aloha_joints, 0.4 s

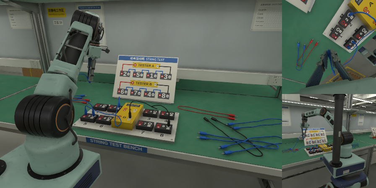R joints -10 49 27 53 -8 87 -117, 570 275 1050, -18 13 -98, -53 -85 -1, 12. Torso joints 351. Base. Camera -270 -392 1357, 86 35 -37, 38 -93 -1
[-0.178, 0.852, 0.466, 0.922, -0.148, 1.519, -2.051, 0.09, 0.351, 0.000, 0.000, 0.000]

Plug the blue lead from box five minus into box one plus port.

[-0.008, 1.121, 0.519, 0.771, 0.021, 1.649, -2.149, 0.00, 0.351, 0.000, 0.000, 0.000]
